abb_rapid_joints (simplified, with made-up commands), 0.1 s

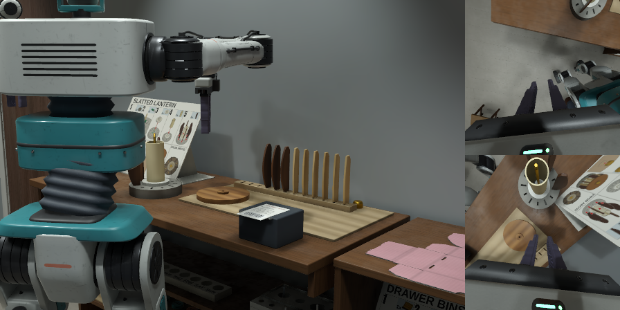R joints 93 31 -91 72 92 -91 -50, 564 -196 204, 0 0 -100, 100 4 0, 23. L joints 112 76 -85 132 112 -105 45, 300 300 308, 0 0 -100, -25 -97 0, 30. Torso joints 398. Base. Camera -1257 -539 482, 97 14 -19, 14 -99 0
T_ROB_R: MoveAbsJ [92.8,30.6,-90.9,72.3,92.3,-91.1,-50.3], v10, fine, tool0;
T_ROB_R: g_MoveTo 23.2;
T_ROB_L: MoveAbsJ [112.2,76.0,-85.2,132.0,112.2,-105.5,44.5], v10, fine, tool0;
T_ROB_L: g_MoveTo 29.7;
Set_torso [397.6];
Set_base [0.0,0.0,0.0];

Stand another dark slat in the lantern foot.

T_ROB_R: MoveAbsJ [92.1,35.1,-90.1,74.2,91.4,-91.4,-27.9], v200, fine, tool0;
T_ROB_L: MoveAbsJ [112.2,76.0,-85.2,132.0,112.1,-105.4,44.5], v10, fine, tool0;
Set_base [-0.1,0.0,0.0];
